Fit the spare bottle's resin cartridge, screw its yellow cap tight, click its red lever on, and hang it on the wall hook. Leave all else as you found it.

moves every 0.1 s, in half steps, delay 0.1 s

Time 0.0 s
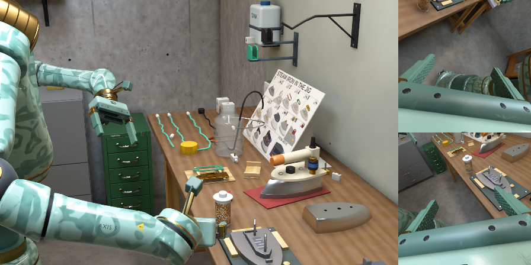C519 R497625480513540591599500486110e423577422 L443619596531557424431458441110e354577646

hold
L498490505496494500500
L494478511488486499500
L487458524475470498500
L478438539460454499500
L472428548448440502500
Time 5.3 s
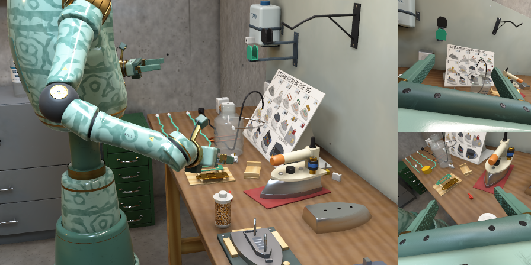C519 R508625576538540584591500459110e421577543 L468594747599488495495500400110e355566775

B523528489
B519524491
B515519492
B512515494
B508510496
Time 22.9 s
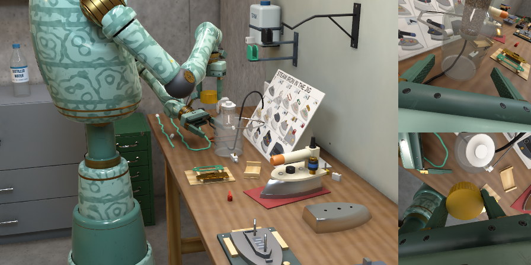C519 R513613690500600499593500464061e490583627 L515654711571526434432500427110e433589777

R567476520500476500500e538454520
R550494517502482499500e520470519
R532506512502488499500e511482510
R516506506
hold
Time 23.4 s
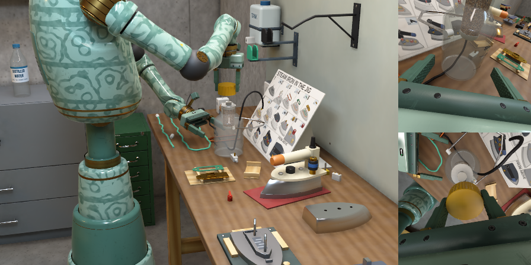C519 R525611694499600500598500478061e496575631 L515654711571526434432500427110e433589778

hold
hold
L506500495
L515502489
L525502482
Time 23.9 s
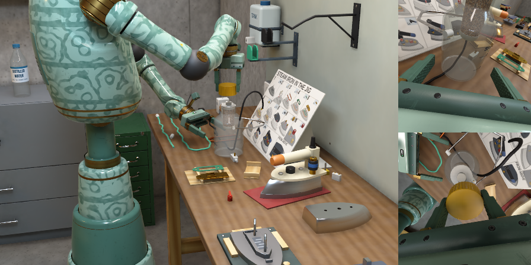C519 R525611694500600500598500478061e496575631 L516654710571526434432500427110e434589776

L532504474
L537506470
L539504466
L535504466
R500502504 L530504470
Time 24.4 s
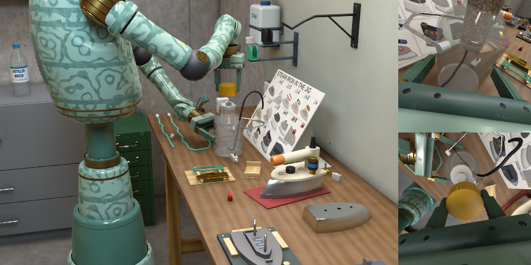C519 R525611694500600500598500478061e496575631 L526655702570526434432500427110e443590766

R500512513 L523504478
R502524523 L513502485
R504534527499500498500 L506500493
R504538527 L502500499500498500491
R502536519
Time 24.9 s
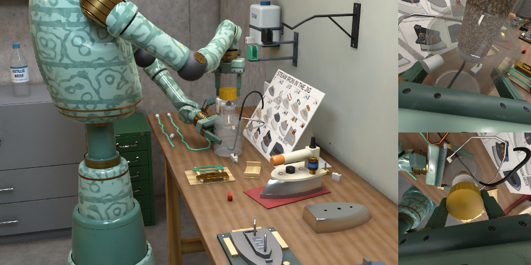C519 R526618700500600499598500478061e493577637 L530656699571526435432500426110e446591761

R502534508
R499532503
R500530500
R499522498 L499498498500500500492
R498528496498504501500 L499500498
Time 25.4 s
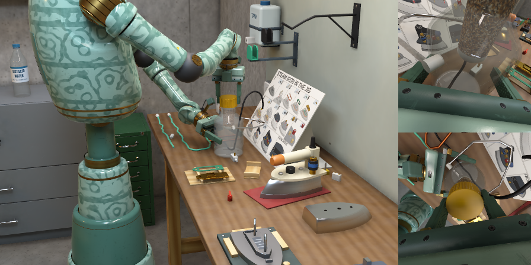C519 R526624701501600502598500478061e492578638 L530656699571526435432500426108e446590760

R499528498496526502500
R499528498494554501500
R501522497496578502500
R500510496499596498500e485514505
R498510496499604498500
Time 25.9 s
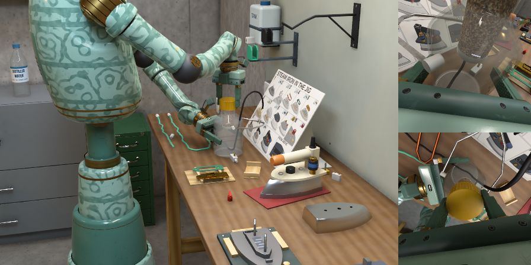C519 R526626702500600500565500424061e490580640 L529656699571526435432499426108e446591761

R499510498499606498500
R499508498499604498500 L501498502
R499508498499604498500
R499508498499604498500
R499508498499606498500
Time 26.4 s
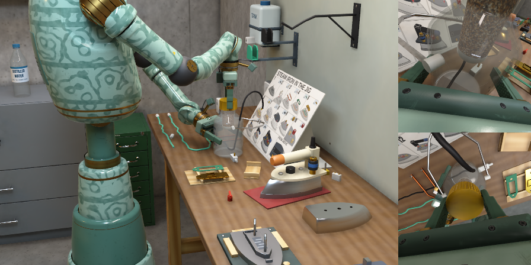C519 R527627701499600500484500401061e487582642 L529656699571526435433499426108e446591761

R499508498498606496500
R499508498498604496500e476516515
R499508498499606498500
R499508498499604498500
R499508498499604498500
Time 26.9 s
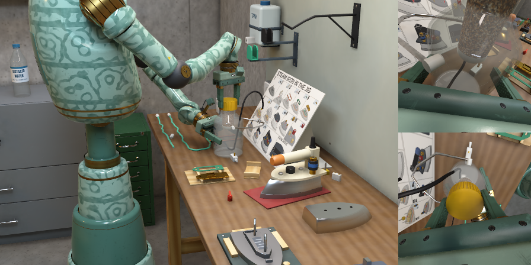C519 R526627701500600501406500467061e481585646 L530656699571526435433499426108e446591761

R499508498497604499500
R499506498497604499500
R499506498499606498500
R499506498499604498500e489504510
R501506497497604499500e503500497
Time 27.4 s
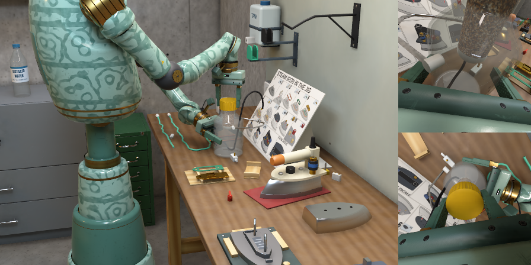C519 R526627701500600501414500551061e476587651 L530656699571526435432499426108e446591761

R501506497497604499500e505500496
R501506497497604499500e501500497
R499506498497606499500e501500497
R501506497497606499500e503498497
R501506497497606499500e498500501
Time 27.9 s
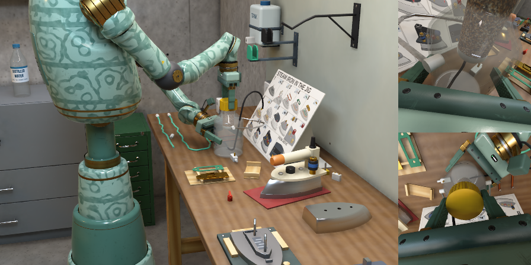C519 R526627701500600500494500600061e476587651 L530656699571526435432499426108e446591761

R500506496497604499500e498500501
R500506496497604499500e501500497
R501504497500602500500
R500504496498588501500e495500504
R501504497497570499500e503500497
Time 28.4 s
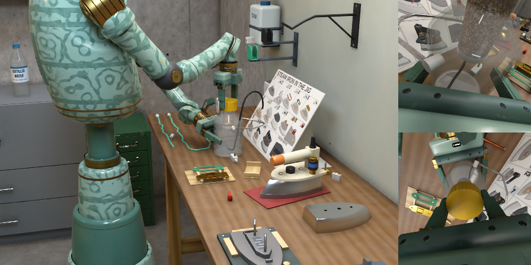C519 R526627702500600500575500566061e475587652 L530656699571526435432500426108e446591761

R500504496498540501500
R500504496498514501517
hold
hold
hold
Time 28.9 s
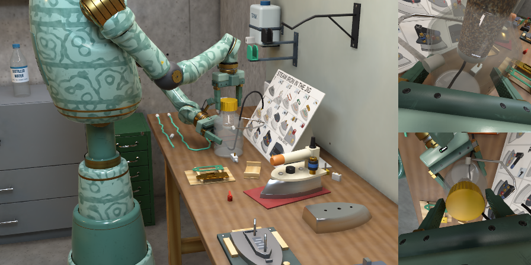C519 R526628701500600499586501552078e475587652 L530656699571526435432500426108e446591761

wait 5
R497498499
hold
hold
hold
R500500500500474500500
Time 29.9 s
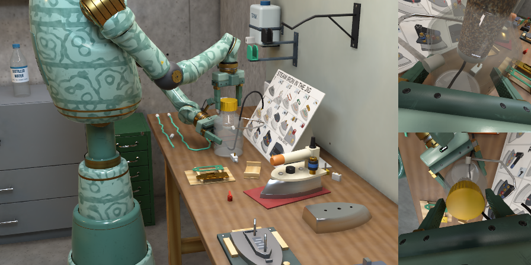C519 R526628701500600499586501552078e475587652 L530656699571526435432500426108e446591761

R500500500500444500500
R499498498500418500500
R499498498500402500500
R499500498501394502500e527490472
R499500498501392502500
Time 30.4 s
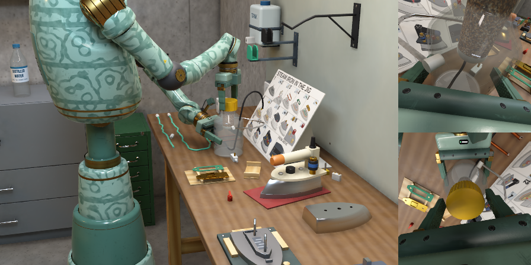C519 R526628701501600499535500594078e480586647 L530656699571526435432500426108e446591761

R499500498501392502500
R500498500498392501500
R500498500498392501500
R498500501501392502500
R499500498501394502500
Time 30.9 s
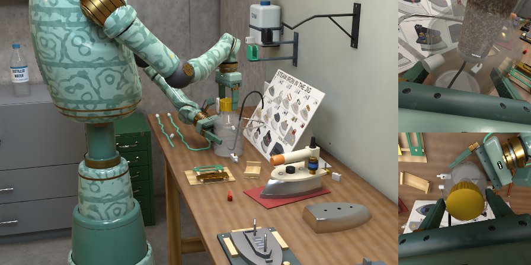C519 R526628701500600499438501579078e486583642 L530656699571526435432500426108e446591761

R499498498500394500500
R500498500498390501500
R500500500498390501500
R500500500501392502500
R500498500501394502500
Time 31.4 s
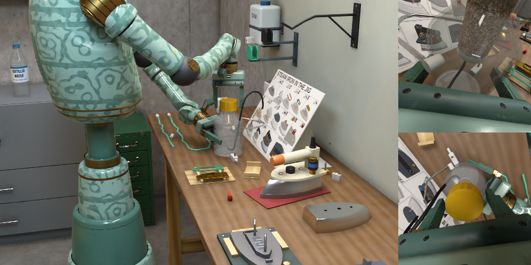C519 R526628701500600499401500489078e489580639 L530656699571526435432500426108e446591761

R498498501500394500500
R498498501500392500500
R500500500498392501500
R500500500498392501500
R500498500501394502500
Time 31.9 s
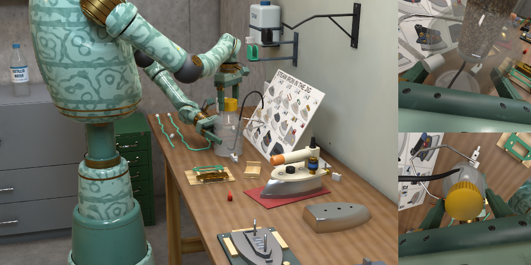C519 R526628701500600499456499410078e492578638 L530656699571526435432500426108e446591761

R498498501501392502500
R498500501500392500500
R498500501500394500500
R498498501500412500500e500500500
R499498498500430500500
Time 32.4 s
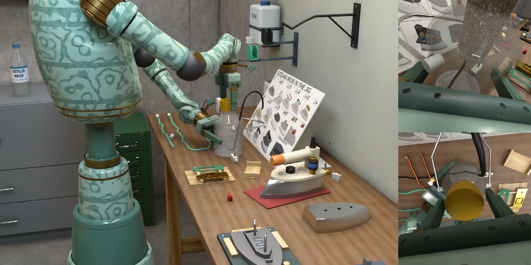C519 R526628701500600499557499418078e493577637 L530656699571526435432500426108e446591761

R497500499500460500500
hold
R500498500
R500498500500502500460
R500498500500500500460
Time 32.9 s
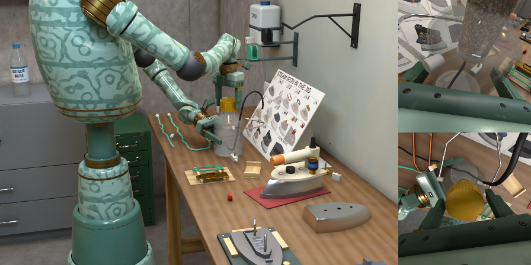C519 R526628701501600500570499429076e493576637 L530656699571526435432500426108e446591761

R497500499500500500460
R497500499500500500490
R499500498500504500490
R500500500500526500490
R500500500500554500500
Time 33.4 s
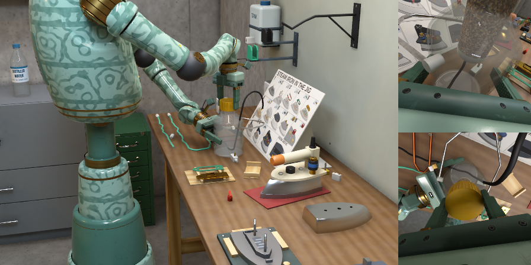C519 R526628701501600500568499427061e493577637 L530656699571526435432500426108e446590761

R500500500500580500500
R499500498500596500500
R499500498501604497500
R499500498501604497500
R499500498499606498500
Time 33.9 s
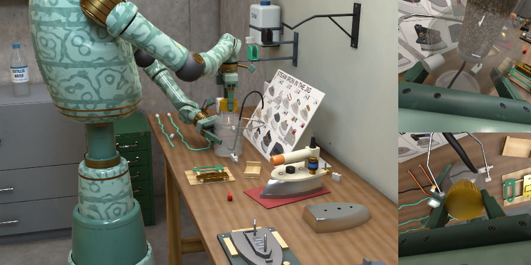C519 R526628701500600500483500401061e492578638 L530656699571526435432500426108e446590761

R502500499499606498500
R502500499499604498500
R501500497498606496500e487512506
R498500496498606496500
R498500496498608496500
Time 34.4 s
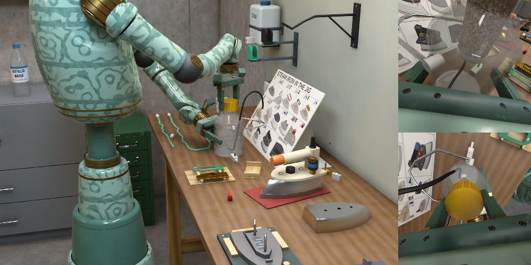C519 R526628701499600500413499451061e490580639 L530656699571526435432500426108e446591760

R501500497497606497500
R501502497497604499500
R501502497497604497500
R498500496497604497500 L499498503
R498500496497606497500
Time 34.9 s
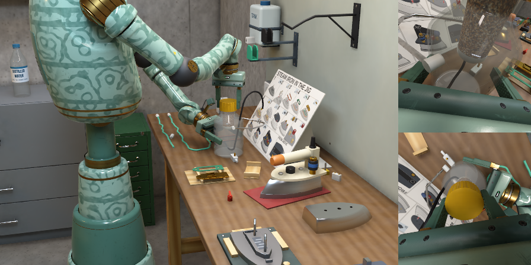C519 R526628701499600501411499546061e487583641 L530656699571526434432500426108e446591760

R498500496497606497500
R499502498496604500500 L499500503501500502500
R499502498496604500500
R499500498496590500500 L502498504
R498500496497570499500 L502498504
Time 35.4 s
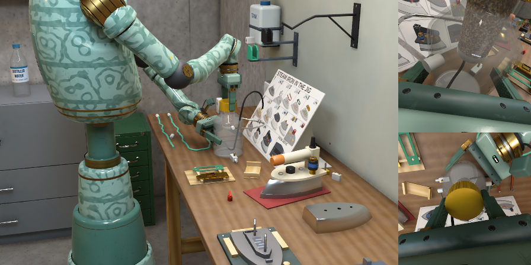C519 R526628701500600501495499600061e482585644 L529656699570526434432499427108e446590761

R497500497497540499500
hold
hold
R499502498
hold
R498500496496506500500
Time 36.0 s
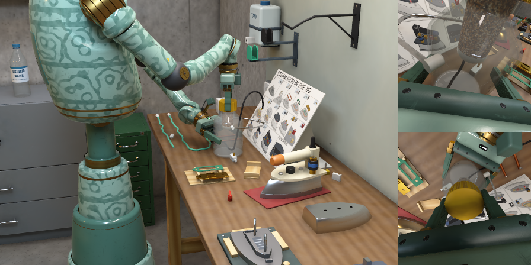C519 R526628701500600501511499599061e481586645 L529656699570526433431499428108e446590761

R498500496496518500500
R499502498496532502500
R501502497496542502500
R501502497497546499500
R497502499497538499500
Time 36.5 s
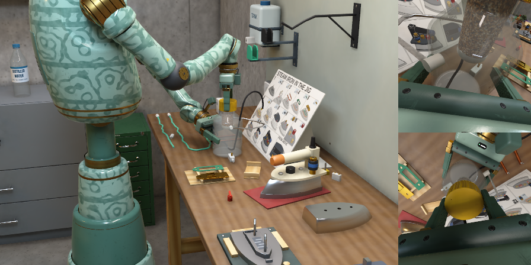C519 R526628701500600500524500597062e480586646 L528655699565527429427500432108e448588762

R496502502
hold
hold
R498502501502516504524 L510500502497484499510
hold
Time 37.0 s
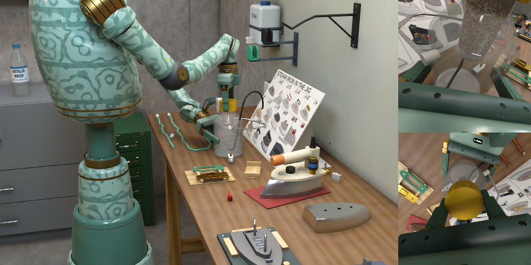C519 R526628701501600499533500595061e480586647 L529655699566527430427500431110e448589762

hold
hold
R499496503
R501486502 L492500506
R499472498501498497500 L483498515
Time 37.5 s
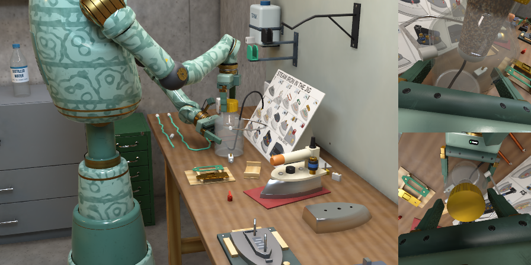C519 R526628701500600499538501593085e480586647 L530655699571526434432499427110e445590762

R500454491502492495500 L470494530
R503442479501484488500 L458492542
R507446453497468479500e494522463 L453488561
R508460428493450470494 L456482576
R508478408485434467500 L464478583
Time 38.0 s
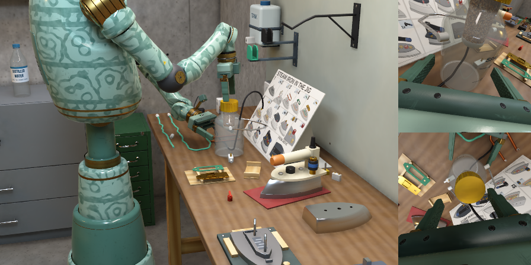C519 R527616694513599500520497598085e478590640 L520654711571526435432499426110e436588777

R506494394474422468487 L471476584e469468561
R501512387462418476500 L480480567
R494524388453420484491 L489488543
R491536390446424494500 L496494520
R488544389442426503491
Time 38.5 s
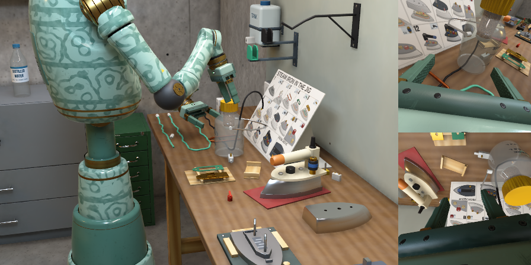C519 R527618662539591488447533578061e479592607 L514649728571526434432499427110e431582787

R485552392439430511500 L500500500
R484558395438434518492
R482566394436436528500
R483570397436442532496
R485576397436446538500
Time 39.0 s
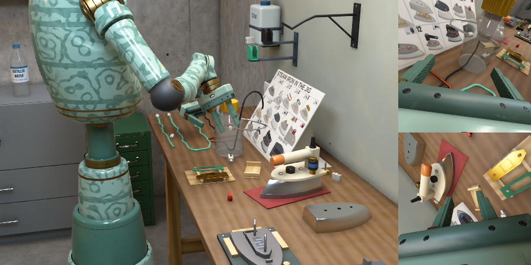C519 R524633636539585464412546514040e478585587 L514649729571526434432499427110e431582787

R486574398441454543500
R486572403445464543500
R487564416451476538500
R492546440466486527500
R495528465480494514500
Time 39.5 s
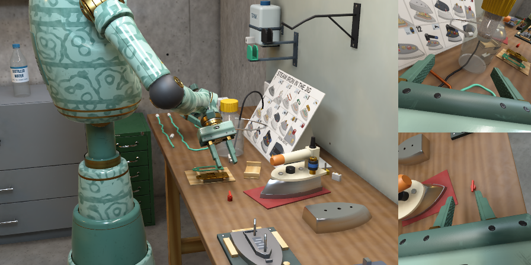C519 R521652610527570434406504467040e479584586 L514649728571526434432499427110e431582787

R496514482490500507500
hold
hold
hold
R501506497
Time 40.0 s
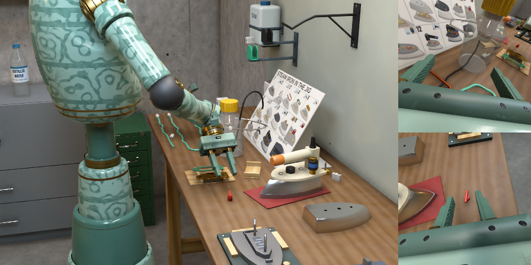C519 R520654608524568431406500466040e479585588 L514649728571526434432499427110e431582787

R503516492502500499497
R505526487
R507534481
R508538479500498500497
R508534479500498500495
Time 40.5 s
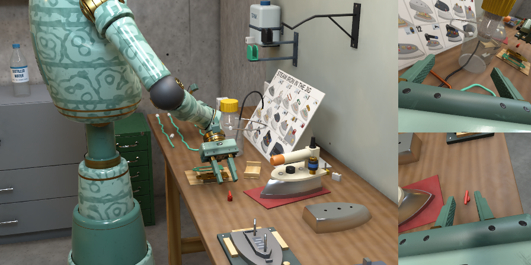C519 R522661604525568431406500466034e479585589 L514649728571526434432499427110e431582787

R506524484
R504516489502500499500
hold
R499502498
hold
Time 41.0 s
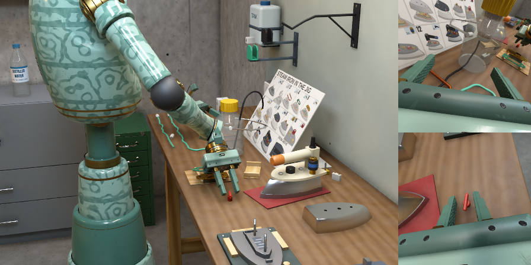C519 R523666601525568431406501466032e479586589 L514649728571526434432499427110e431582787

R500498500500500500467
R500498500
R500500500
hold
hold
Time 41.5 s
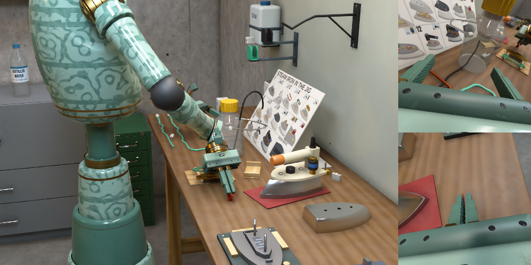C519 R523666601525568431406501466004e479586589 L514649728571526434432499427110e431582787

hold
R500488500
R499476503500498500500
R500466513500490500500
R500460529500480500500e506484484
R503456554500464500500
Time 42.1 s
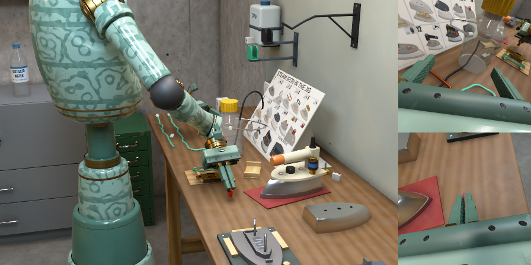C519 R523661603529569433408501461004e479583586 L514649728571526434432499427110e431582787

R504456575498448501500
R502460594498436501500
R502460605499428498500
R499462608502426499500
R499464608502426499500e532476507
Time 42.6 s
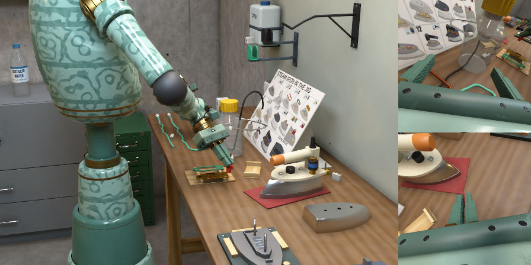C519 R523649627560568458442500419004e483580585 L514649729571526434432499427110e431582787

R498470611500426500500e537472514
R497482612500428500500e538472520
R494496615500426500500
R491512610500428500500
R490526597501440502500
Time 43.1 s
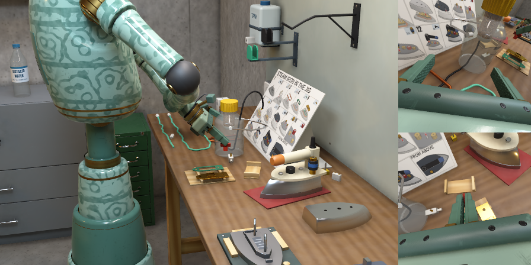C519 R522645660573568509513500401004e492574592 L514649729571526434432499427110e431582787

R492534583501452502500
R495532562501468502500
R497524537500484500500
R499512516502494499500
hold
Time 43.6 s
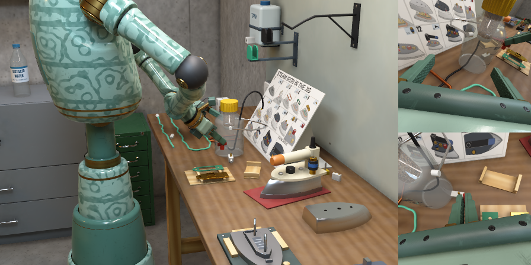C519 R521652674568568528538500407004e495574600 L514649729571526434432499427110e431582787

hold
hold
R500500500
R500502500
R500502500
R500500500
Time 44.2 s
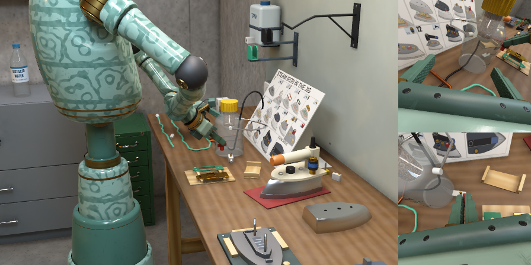C519 R521652674568568528538500407004e495574600 L514649729571526434432499427110e431582787

hold
hold
R509502509498500501500
R520508519
R530512528e512496536
R535514532
